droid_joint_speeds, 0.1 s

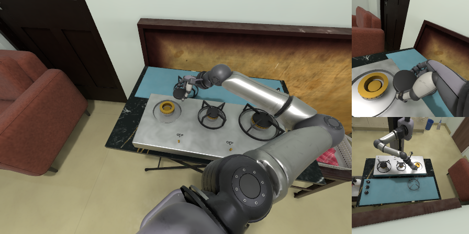R joints 103 109 79 121 -94 -47 46, 426 -345 855, 20 47 -86, 92 -39 0, 39, tips 12 4 105, 12 74 105, 5 37 53, -9 36 48. Torso joints 633. Base. Head -40 55. Camera 105 -49 1294, 44 -37 -82, -64 -77 0

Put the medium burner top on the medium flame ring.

[0.01, -0.20, -0.06, 0.23, 0.03, 0.05, -0.02, 0.70, 0.000, 0.000, 0.000, 0.000, 0.000, 0.000, 0.000, 0.000, 0.000, 0.000, 0.000, 0.000, 0.000, 0.000, 0.000, 0.00, 0.00, 0.00]
